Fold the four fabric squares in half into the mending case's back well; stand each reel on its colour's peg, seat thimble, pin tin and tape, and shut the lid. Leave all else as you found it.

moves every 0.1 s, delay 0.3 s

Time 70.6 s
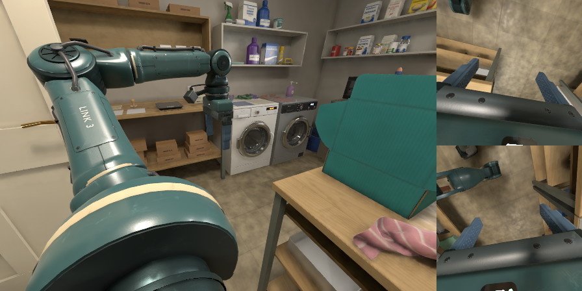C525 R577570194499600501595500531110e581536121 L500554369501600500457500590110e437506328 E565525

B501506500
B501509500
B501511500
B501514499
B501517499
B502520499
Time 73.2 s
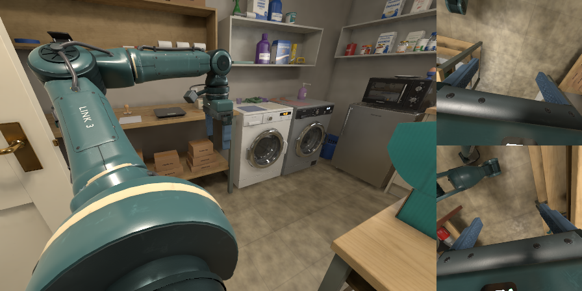C525 R577570194499600501595500531110e580536123 L500554369501600500457500590110e436506331 E565525

B503537499
B503536499
B503534499
B503532499
B503531499
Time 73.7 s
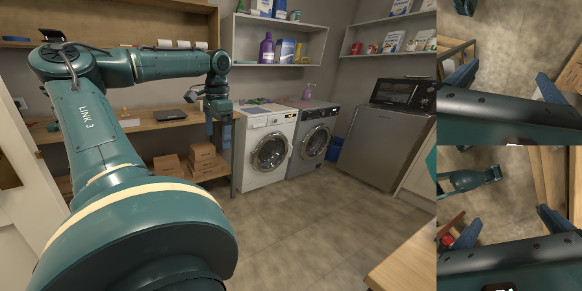C525 R577570194499600501595500531110e580536123 L500554369501600500457500590110e436506330 E565525

B503529499
B502527500
B502524500
B502522499
B502519499
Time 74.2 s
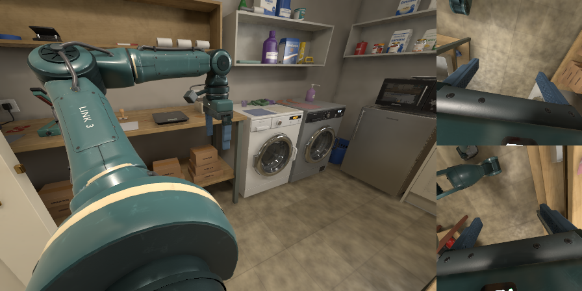C525 R577570194499600501595500531110e581536121 L500554369501600500457500590110e437506328 E565525

B501517500
B501514500
B501512500
B501509500
B500506500
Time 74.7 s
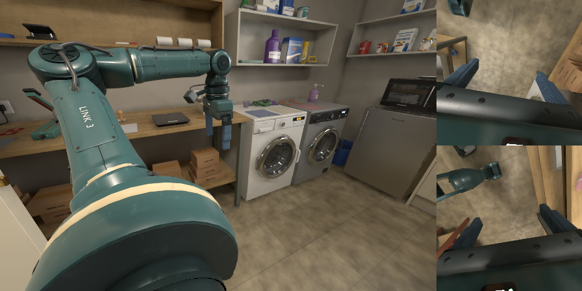C525 R577570194499600501595500531110e581536121 L500554369501600500457500590110e437506328 E565525

hold
B500501498
B501503495
B500506492
B500510488
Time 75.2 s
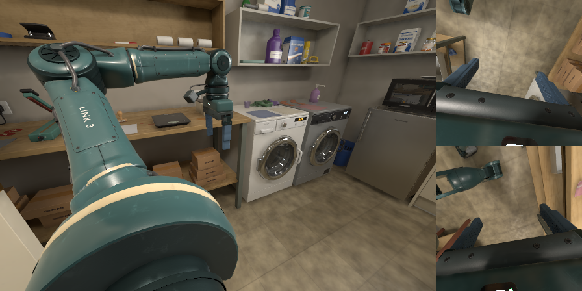C525 R577570194499600501595500531110e581536121 L500554369501600500457500590110e437506328 E565525

B500513484
B501515480
B500518476
B500521472
B501524469
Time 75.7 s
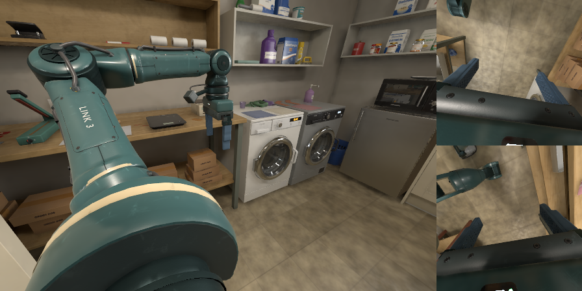C525 R577570194499600501595500531110e581536121 L500554369501600500457500590110e437506329 E565525

B501526466
B501528463
B501530460
B501532458
B501534455
